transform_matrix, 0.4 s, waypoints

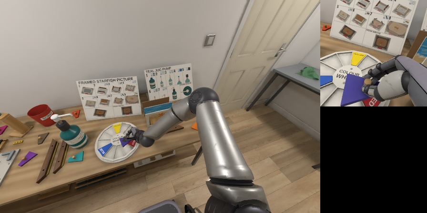R 503 53 106, 11 62 -78, 98 -21 -3, 8, tips 13 28 105, 21 48 106, 5 49 105, -8 32 49. Base. Camera 129 -26 700, 67 -21 -71, -30 -95 0
matrix: 0.183 0.977 0.109 0.503 0.755 -0.211 0.621 0.053 0.630 -0.031 -0.776 0.106; gripper: 0.008; thumb: 0.013 0.028 0.105; index: 0.021 0.048 0.106; middle: 0.005 0.049 0.105; ring: -0.008 0.032 0.049
base: 0.000 0.000 0.000

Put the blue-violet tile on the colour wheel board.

matrix: -0.145 0.975 -0.170 0.494 0.752 0.220 0.622 0.112 0.643 -0.038 -0.765 0.110; gripper: 0.000; thumb: 0.014 0.036 0.103; index: 0.020 0.044 0.105; middle: 0.005 0.048 0.104; ring: -0.008 0.032 0.050
